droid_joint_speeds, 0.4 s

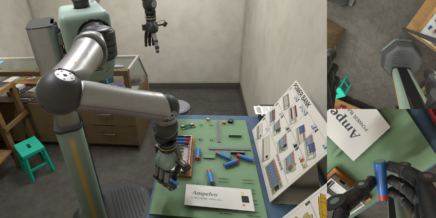R joints 88 116 -116 127 -64 -15 -109, 203 -501 69, 3 2 -100, -91 -42 -4, 14, tips 0 -16 145, 23 15 147, 0 15 147, -23 15 147. L joints -27 133 30 129 -61 25 -113, 415 298 302, 0 0 -100, 0 -100 0, 126, tips 0 76 145, 23 -74 147, 0 -74 147, -23 -74 147. Torso joints 791. Base. Camera 0 -1123 735, 26 83 -50, 94 -34 -7

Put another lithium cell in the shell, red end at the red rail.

[0.19, -0.26, -0.14, 0.18, -0.05, -0.03, 1.89, 1.00, 0.000, 0.000, 0.000, 0.000, 0.000, 0.000, 0.000, 0.000, 0.000, 0.000, 0.000, 0.000, -0.01, 0.00, 0.00, 0.00, 0.00, -0.01, 0.00, 0.00, 0.000, 0.000, 0.000, 0.000, 0.000, 0.000, 0.000, 0.000, 0.000, 0.000, 0.000, 0.000, 0.003, 0.000, 0.000, 0.000]
